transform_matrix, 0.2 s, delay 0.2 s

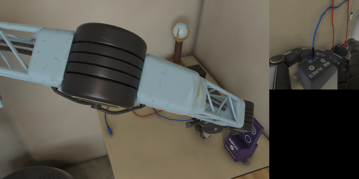R 772 -256 44, 14 64 -75, 17 73 66, 4, tips 0 -17 158, 30 97 176, 0 10 160, -30 94 176. Base. Camera 258 -677 757, 37 65 -67, 86 -50 -1
matrix: -0.976 0.165 0.145 0.772 0.220 0.732 0.645 -0.256 0.000 0.661 -0.751 0.044; gripper: 0.004; thumb: 0.000 -0.017 0.158; index: 0.030 0.097 0.176; middle: 0.000 0.010 0.160; ring: -0.030 0.094 0.176
base: 0.000 0.000 0.000

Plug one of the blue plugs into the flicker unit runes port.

matrix: -0.974 0.170 0.150 0.777 0.227 0.731 0.644 -0.257 0.000 0.661 -0.751 0.041; gripper: 0.000; thumb: 0.000 0.002 0.146; middle: 0.000 -0.018 0.139
